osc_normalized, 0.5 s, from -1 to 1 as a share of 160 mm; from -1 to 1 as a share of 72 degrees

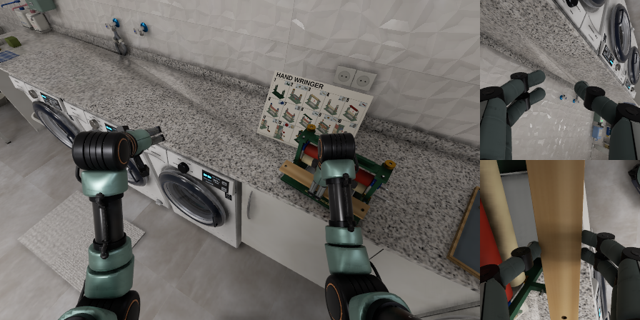R 546 -266 154, 20 -17 -96, -74 62 -26, 42, tips 0 -30 144, 12 30 146, -12 30 146. L 589 263 322, 78 8 -62, -27 94 -22, 34, tips 0 26 145, 12 -25 147, -12 -25 147. Base. Head 0 49. Camera 132 0 757, 66 0 -75, 0 -100 0

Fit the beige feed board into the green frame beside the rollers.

[0.045, -0.032, -0.016, 0.000, 0.000, 0.000, 0.56, 0.000, 0.000, 0.000, 0.000, 0.000, 0.000, 0.000, 0.000, 0.000, 0.000, 0.000, 0.000, 0.000, 0.000, 0.000, 0.46, 0.000, 0.000, 0.000, 0.000, 0.000, 0.000, 0.000, 0.000, 0.000, 0.000, 0.000, 0.000, 0.000, 0.000]
